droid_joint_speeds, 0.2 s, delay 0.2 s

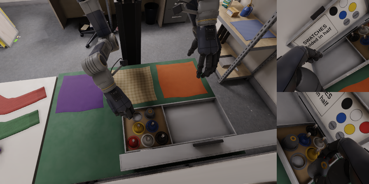R joints -33 27 36 90 9 -77 -36, 551 -82 101, 8 5 -100, 84 54 9, 33, tips 14 21 124, 24 70 126, 6 69 125, -10 43 56, -22 42 51. L joints 44 45 -49 120 30 -108 27, 458 211 254, 0 0 -100, -100 0 0, 96, tips 15 12 123, 21 -106 124, 4 -106 125, -13 -107 122, -28 -104 102. Torso joints 598. Base. Camera 798 -57 638, -53 7 -84, 14 99 -1

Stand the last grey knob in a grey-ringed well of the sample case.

[-0.10, -0.07, -0.05, -0.18, 0.01, 0.26, 0.06, 0.81, 0.000, 0.000, 0.000, 0.000, 0.000, 0.000, 0.000, 0.000, 0.000, 0.000, 0.000, 0.000, 0.000, 0.000, 0.000, 0.00, 0.00, 0.00, 0.00, 0.00, 0.00, 0.00, 0.00, 0.000, 0.000, 0.000, 0.000, 0.000, 0.000, 0.000, 0.000, 0.000, 0.000, 0.000, 0.000, 0.000, 0.000, 0.000, 0.000, 0.000, 0.000, 0.00]
